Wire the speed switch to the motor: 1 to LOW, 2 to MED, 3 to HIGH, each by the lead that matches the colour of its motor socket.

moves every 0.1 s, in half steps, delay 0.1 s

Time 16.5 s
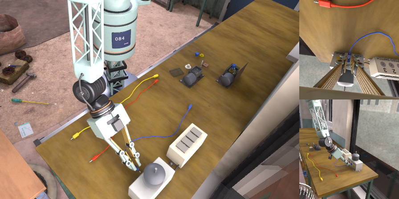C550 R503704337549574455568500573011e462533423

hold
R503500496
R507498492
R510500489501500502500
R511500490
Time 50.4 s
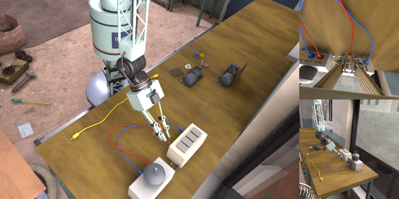C550 R534705371547577457568500573011e490524432

R505500496501500502500
R509498491
R512498488
R512498488
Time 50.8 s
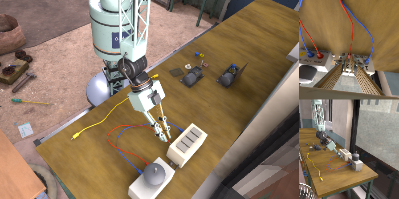C550 R535704370546578457568500573011e491524432

R512500488
R510500489
R509500491
R513500490
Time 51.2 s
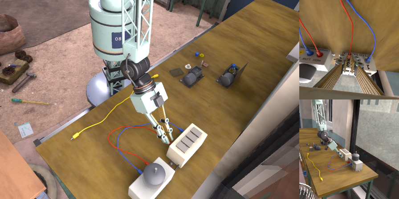C550 R537704368546578458568500573011e492524432

R514500487
R516500486
R517500483
R518500483
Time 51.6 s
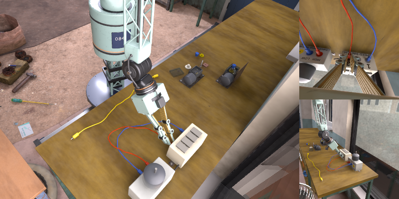C550 R538704367545579458568500573011e493524432

hold
hold
R507500492
R503500496
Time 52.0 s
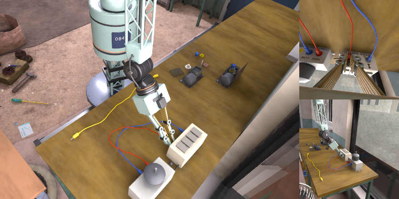C550 R539704366545579458568500573011e494524433

R498500501
R497500504
hold
hold
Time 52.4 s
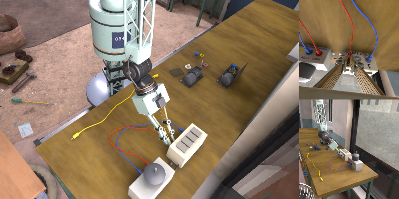C550 R539704366546577457568500573011e494525432

R497498504500500500517
hold
hold
hold
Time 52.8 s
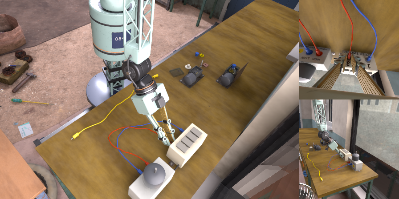C550 R539704366546578457568500573019e493524432

hold
hold
R496496502
R490488507500502500500
R473478513500508500500
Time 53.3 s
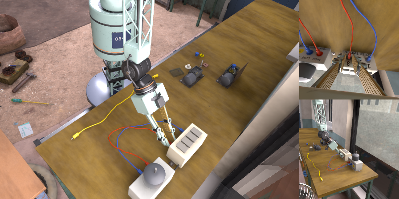C550 R538704367546578457568500573028e493524432

R451470518500516500500
R429470518500524500500
R415474516500532500500
R409480514500536500500
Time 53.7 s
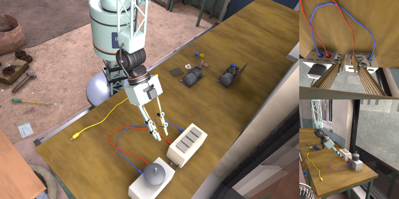C550 R527698370540577451577500564028e489518436

R406484511498538501500
R407488508498540501500
R409492505498540501500
R409494505499540503500
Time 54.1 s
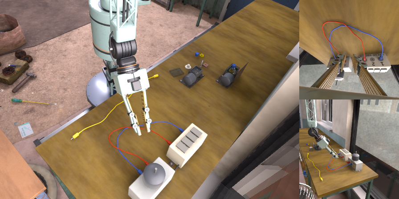C550 R508694372527576441591499541028e483513439

R409496505499540503500
R411496504499540503500
R411498504499540503500
R410500502499542503500
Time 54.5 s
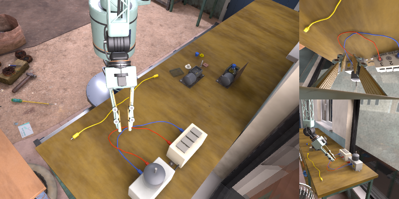C550 R489693373511576436599498515028e479512440

R412500501500542504500
R415502502500542504500
R415504502500542504500
R415506502497540504500
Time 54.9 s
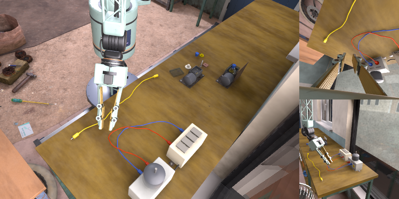C550 R471693374493576435599498487028e476511440

R418508503497540504500
R418510505500542504500
R424514502500542504500
R430520502500540504500
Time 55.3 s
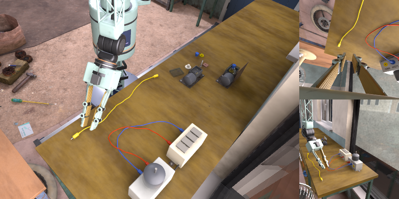C550 R453695375475575439592499460028e474513438

R439524502500540504500
R455524503500534504500
R475522503500524504500
R490516502499514503500
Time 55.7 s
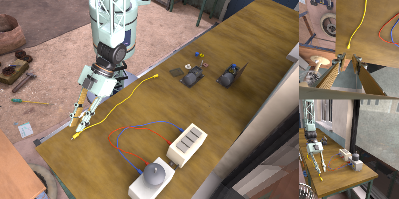C550 R442699375460575447580499439028e474518434

hold
hold
hold
hold
